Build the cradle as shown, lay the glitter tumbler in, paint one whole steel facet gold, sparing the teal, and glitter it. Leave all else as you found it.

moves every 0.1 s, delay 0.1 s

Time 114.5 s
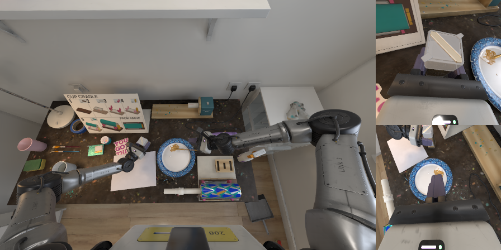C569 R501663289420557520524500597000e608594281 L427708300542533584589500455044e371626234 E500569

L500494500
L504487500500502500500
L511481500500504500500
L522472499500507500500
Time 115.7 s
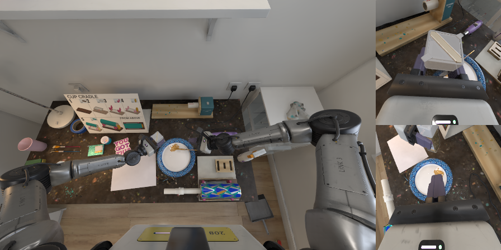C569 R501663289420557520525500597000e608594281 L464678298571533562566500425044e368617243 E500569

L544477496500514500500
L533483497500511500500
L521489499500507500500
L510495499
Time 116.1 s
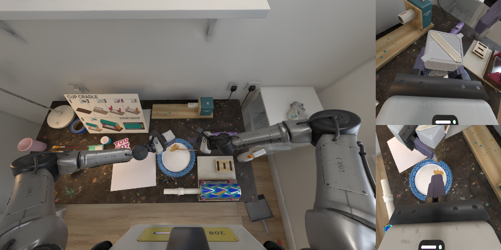C568 R499663287421557521525500597000e605594278 L475670295580533549552500415044e370615251 E500569

L504498499500502500500
L501499500
hold
hold
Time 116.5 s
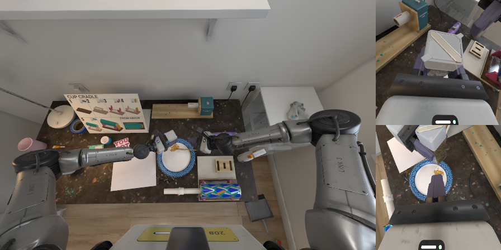C568 R499663287421557521525500597000e605594278 L477670295581533548551500414044e371615252 E500569

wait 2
R494499502
R488499503
R481498505
R478498506
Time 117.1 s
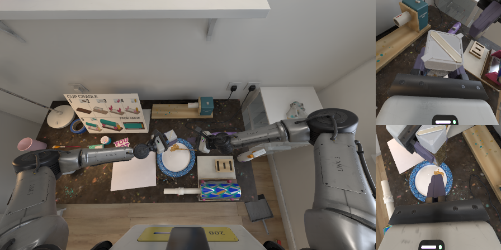C568 R497663287421557521525500597000e603594279 L477670295581533548551500414044e371615252 E500569

R478497506
R480497506
R484498504
R488499503
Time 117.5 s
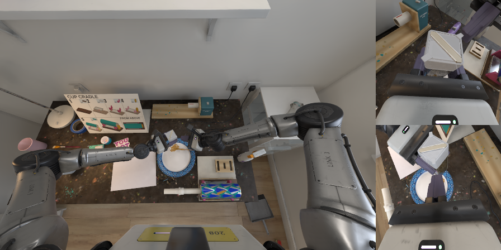C568 R488662290421557521525500597000e595593284 L477670295581533548551500414044e371615252 E500569

R491499502
R494498502
R497496501
R498494500 L501500499500500500500
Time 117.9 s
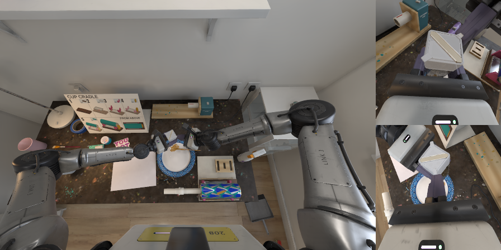C568 R484661291421557521525500597000e591593286 L476670295581533548551500414044e371615252 E500569

R498492500499500498500
R498490500499500496500
R497490501498499493500 L500500501
R497491501498500491500
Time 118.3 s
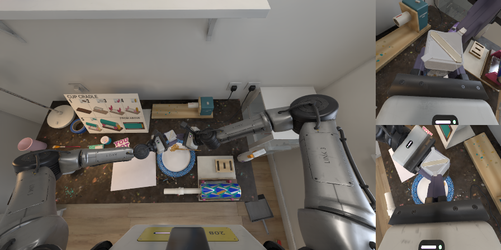C568 R483658291422559521525500597000e588588288 L477670295581533548551500414044e371615252 E500569

R496491501497500490500
R496492501497500488500
R495493502497500487500
R493494502497500487500
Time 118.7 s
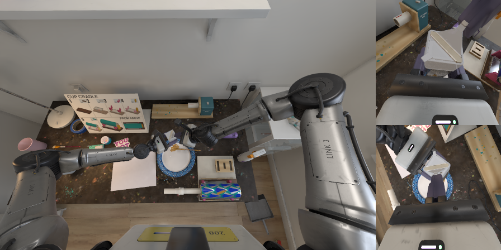C568 R482654291433572517525500597000e573567295 L477670295581533548551500414044e371615252 E500569

R492496502497500488500
R492496502498500489500
R493498502498500492500
R494499502499500494500
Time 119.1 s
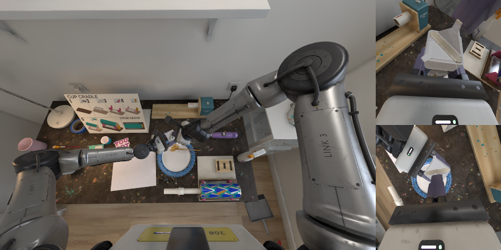C568 R479653292444582515525500597000e559555296 L477670295581533548551500414044e371615252 E500569

R497500501499500497500
hold
hold
hold
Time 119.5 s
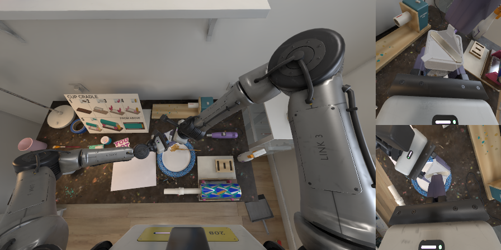C568 R477653293449585514525500597000e552550295 L477670295581533548551500414044e371615252 E500569

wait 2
R499500500
hold
R499500499
hold
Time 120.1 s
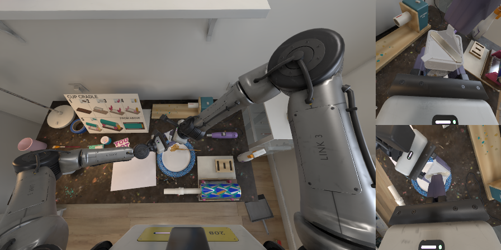C568 R477653293449585514525500597000e552550295 L477670295581533548551500414044e371615252 E500569

hold
hold
R507500499
R516499498
R528497502501500503500
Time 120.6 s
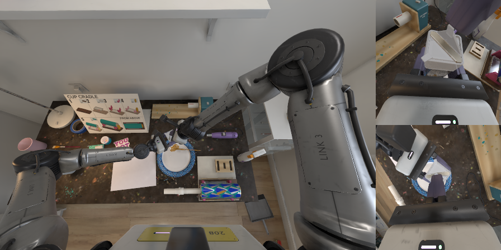C568 R479653292449585514525500597000e555550295 L476670295581533548551500414044e371615252 E500569

R533494507501500506500
R525496506501500505500 Le501495507
Le503490513
R499500500 Le504487516
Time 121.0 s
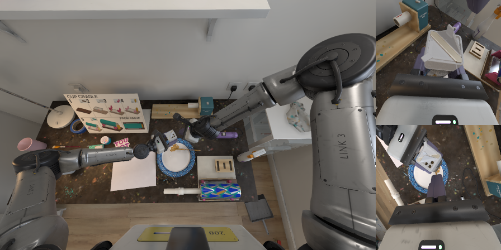C568 R490651294444581515525500597000e570553294 L477670295581533548551500414044e371613255 E500569

Le504486516
R504498505500500502500 L501500499499499500500e505489514
R515492518502500508500 L503499496495497499500e503496507
R523487527503500512500 L507499490490494497500e504501504
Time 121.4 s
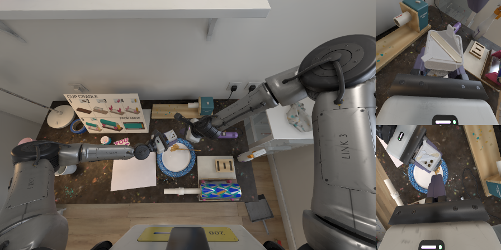C569 R492650297442580514524500597000e578554296 L479670297580533549553499415044e376609260 E500569

R522488525503500511500 L514498482484490494500e506503505
R513492517502500507500 L518496477478486492500
R505497508 L519496474474484492500
L520496472473483492500
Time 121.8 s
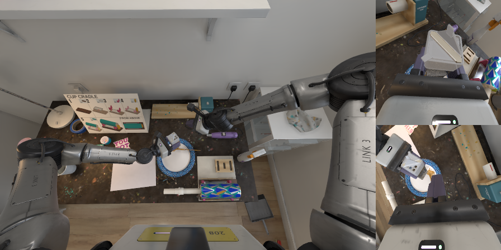C569 R500646306432571517524500597000e591558292 L485669289576539552564473428044e379611263 E500569

L521495471473482491500
L521496471473482491500
L522497472474482492500e522522503
L525497473474481493500e528525503
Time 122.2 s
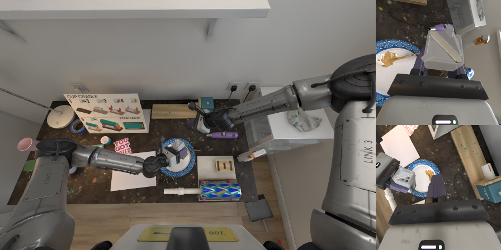C569 R500646306432571517524500597000e591558292 L492667279569550553572445458044e384617264 E500569

L528497474475479494500e534530501
L529497475476477495500e539534497
L529498475476477496500e542535494
R501500500500500501500 L529498475476477495500e544535490
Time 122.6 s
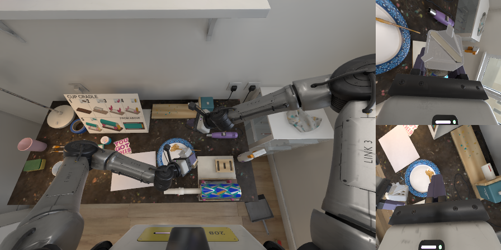C569 R500646306432571517524500597000e591558292 L505666267556565552572431509044e402632263 E500569

L530498475476477495500e545534485
L530499475476477496500
L530499476476478496500
L529501478476477496500
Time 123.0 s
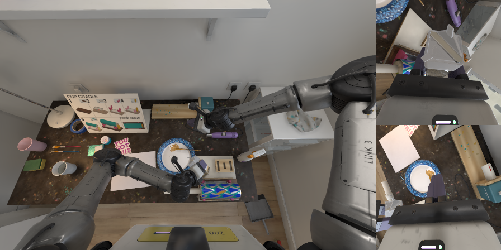C569 R500646306431570517524500597000e592558292 L517666257545578543557438554044e421646256 E500569

L528503480476477496500
L528505481476477496500e537518477
L528505482476477496500e535514478
L528505483476477496500
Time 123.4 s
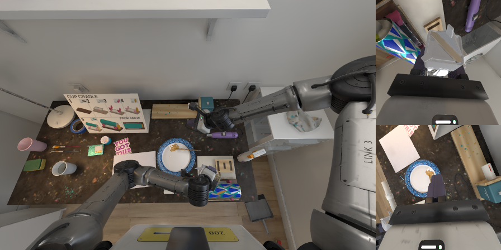C569 R500646306431571517524500597000e592559292 L527667249539587530534456583044e433653248 E500569

L527505483477477496500
L525505484478477495500
L520504488480476493500
L514505493483474490500
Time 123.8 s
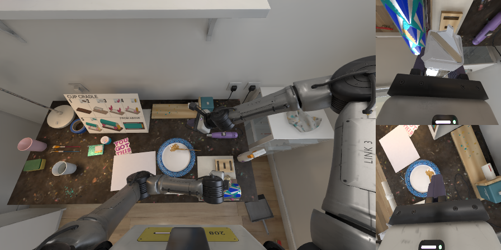C569 R500646306431571517524500597000e592559292 L539669242537592512501487599044e446658235 E500569

R499500500 L508505497486473488500
L505505499487472488500
L504504500488472488500
L504504501488471488500
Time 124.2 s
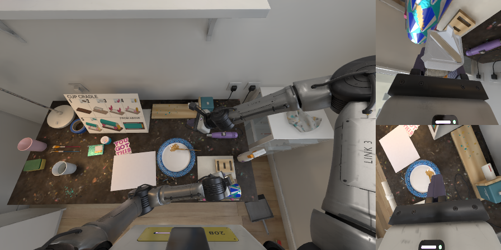C569 R500646306431570517524500597000e592559292 L543671241549587508459515590044e447663216 E500569

L503505501488471487500
L503505501488471487500
L503505501488472488500
L504504501488472488500
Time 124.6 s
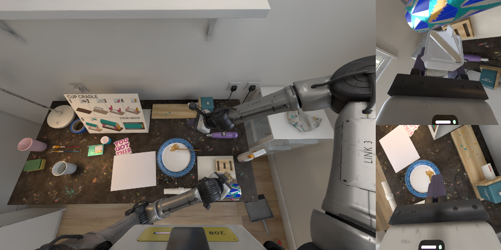C569 R500646306431570517524500597000e592559292 L544673241558580515434536566044e447663202 E500569

L502504501490471487500
L498504501493471486500
L493504502497472485500
L490502502502474486500
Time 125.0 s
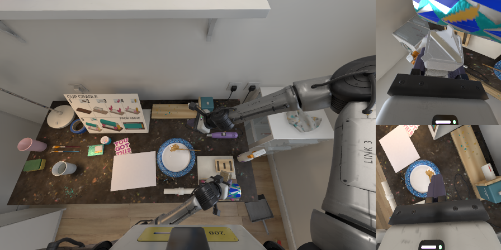C569 R500646306431570517524500597000e592559292 L545675242564570531423559525044e450659179 E500569

L490500501507478489500
L493498499511484493500
L496497499515491497500
L498495498518495500500
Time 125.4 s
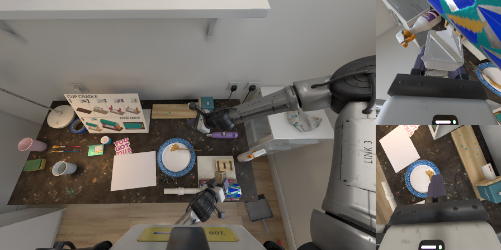C569 R500646306431570517524500597000e592559292 L541676242561558553427568510044e450654165 E500569

L499494497519497502500e505487477
L500494495518498502500e508485477
L500495496516498502500e511484478
L501496497512499502500
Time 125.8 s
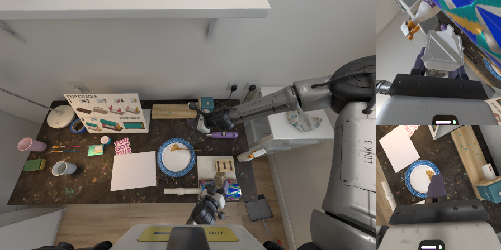C569 R500646306431570517524500597000e592559292 L541673241557543569425563523044e452648155 E500569

L502497498508499501500
L502498499e505496495
L502499499502500500500e500501501
L501500500e498502503
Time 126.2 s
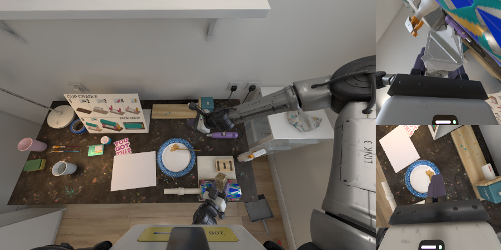C569 R500646306431570517524500597000e592559292 L542672240556535575424558529044e456644150 E500569

L502500500501500500500e501500500
L502500500501500500500
L501499500
L500499500
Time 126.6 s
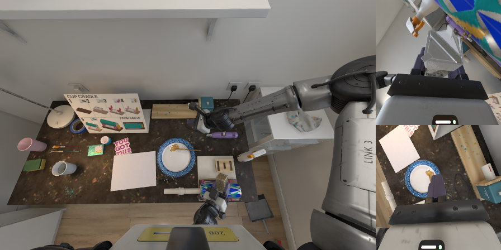C569 R500646306431570517524500597000e592558292 L542672240556534576424557530044e457644150 E500569

hold
hold
hold
hold
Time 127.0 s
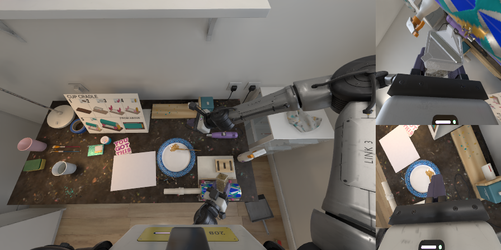C569 R500646306431570517524500597000e592558292 L542672240556534576424557531044e457644150 E500569

L500500500497499499500
L500500501492498497500
L499500503485498493500
L499501504479497490500
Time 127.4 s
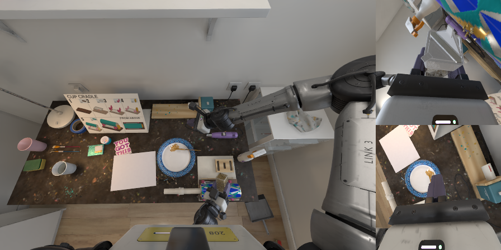C569 R500646306431570517524500597000e592558292 L542672240555536575425560527044e456645151 E500569

L499501505475496489500
L500500504474496488500e496511518
L499500504474496487500
L498500504473496488500
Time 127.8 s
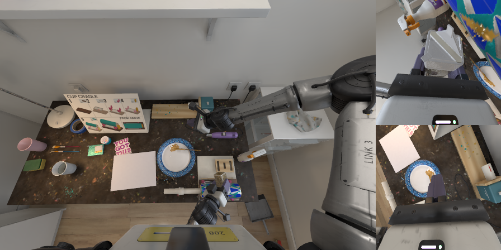C569 R500646306431570517524500597000e592558292 L542672242560552561437577496044e453651159 E500569

L499500503473497488500
L501499503473496487500
L500499504473496488500
L500498504473496488500
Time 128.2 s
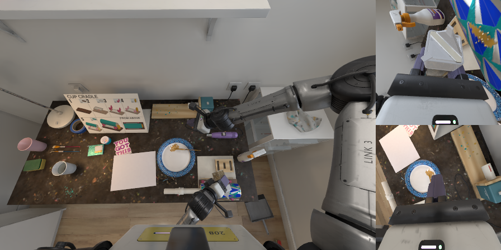C569 R500646306431570517524500597000e592559292 L541672243567561543453579462044e456652164 E500569

L499498504474496488500
L499499503476496489500e506504510
L500499502483498492500
L500499502489499495500e496505510
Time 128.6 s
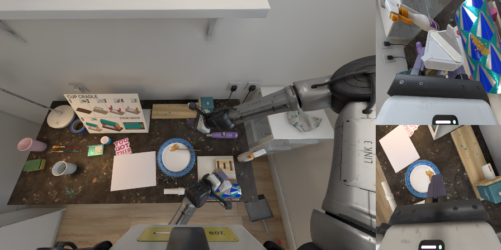C569 R500646306431570517524500597000e592559292 L541672244575561525468567433044e459654167 E500569

L500499501494499497500e493505510
Le491505508
hold
L500500500
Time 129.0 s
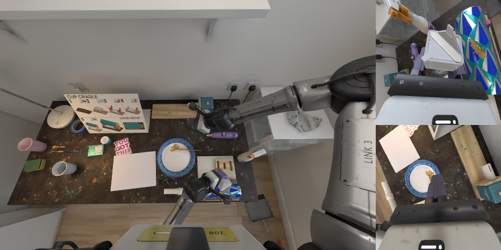C569 R500646306431570517524500597000e592559292 L541672245577560521471563428044e456655170 E500569

hold
hold
hold
hold
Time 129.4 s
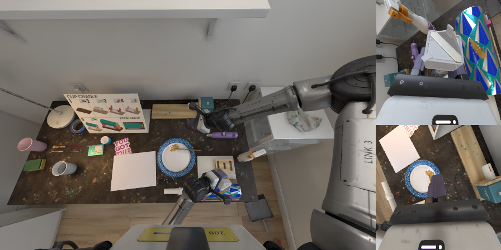C569 R500646306431570517524500597000e592559292 L541672245577560521471563428044e456656171 E500569

hold
hold
hold
L501501500504501502500
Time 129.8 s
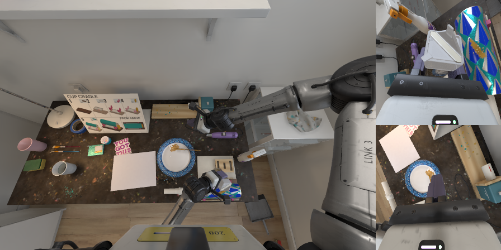C569 R500646306431570517524500597000e592559292 L541672245577560521471563428044e456656171 E500569

L502502499508503504500
L503503499516506508500
L503504499523509512500
L504505498527510514500
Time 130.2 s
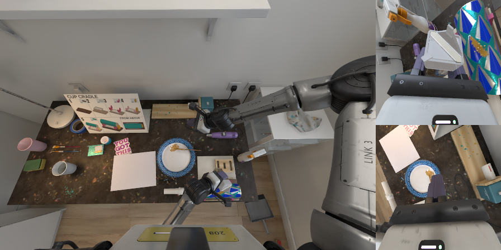C569 R500646306431570517524500597000e592558292 L542673244574562526461571442044e454656172 E500569

L505505498528511514500
L505505498529511515500
L505505498529510515500e491503506
L504503497527509513500e492502503
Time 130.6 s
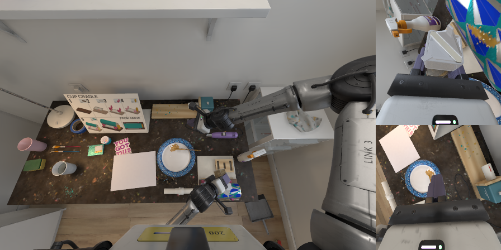C569 R500646306431570517524500597000e592558292 L544675244565564542438576480044e451657174 E500569

L503502497525507511500e494500498
L502498497523503507500
L501496497521500505500
L500495496519498503500
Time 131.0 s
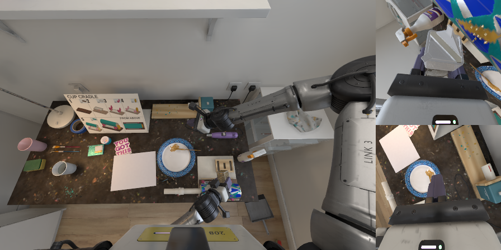C569 R500646306431570517524500597000e592559292 L545675243560555558428568511044e449656170 E500569

L499495496519497502500
L499494496517498502500e504490479
L500495496515498502500e505491483
L501497498510499501500e505493488
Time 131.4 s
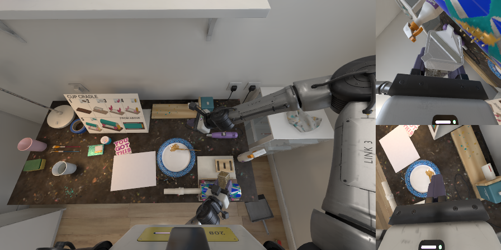C569 R500646306431570517524500597000e592559292 L545673241557541572424560525044e451652162 E500569

L502498498506500500500
L502499500503500500500
L502499501
L502499500501500500500
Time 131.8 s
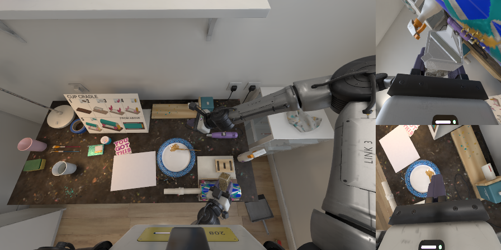C569 R500646306431570517524500597000e592559292 L545672240556535575424558530044e452651160 E500569

L502499500502500501500
L501500500
L501500500500499500500
L500500500496499498500
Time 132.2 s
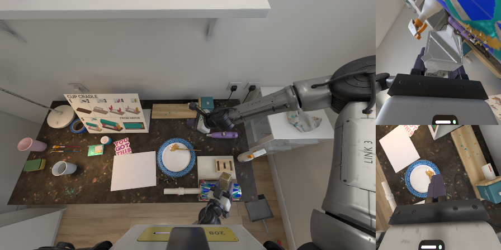C569 R500646306431570517524500597000e592558292 L546672241555534576423556531044e453651159 E500569

L499500501492499496500
L499501503485498493500
L499501504479497491500
L499500504475496489500e498508515
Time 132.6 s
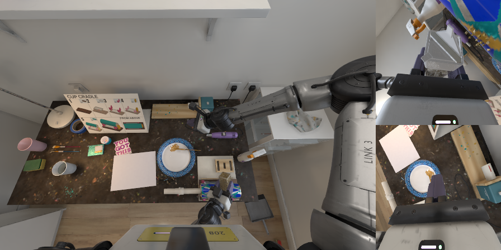C569 R500646306431570517524500597000e592559292 L546672241556539573426564522044e453651160 E500569

L499500504474496488500
L499500504473496487500
L500500504473496487500
L500500504473496488500
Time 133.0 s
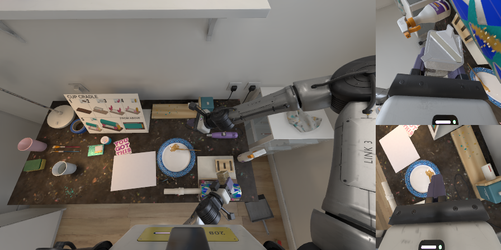C569 R500646306431570517524500597000e592559292 L546672243561555557440579487045e454654167 E500569

L499500504473496488500
L499499504474496488500e504504512
L499498504474496488500
L500498504474496488500
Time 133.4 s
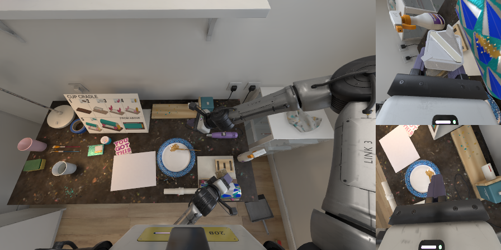C569 R500646306431570517524500597000e592559292 L545672244569562538456577454044e456656171 E500569

L500498503475497489500
L500499502482498492500
L500499502490498495500
L500500500495499497500
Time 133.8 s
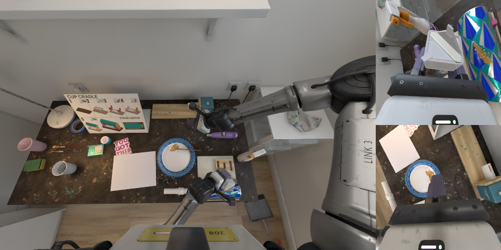C569 R500646307431570517524500597000e592559292 L545672246576561522469565431044e458656173 E500569

L500500500497500499500
L499500501499500500500
hold
L500500499
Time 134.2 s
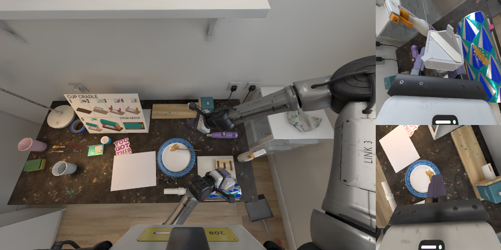C569 R500646306431570517524500597000e592559292 L545671246577560521470563428045e459656173 E500569

hold
hold
hold
hold
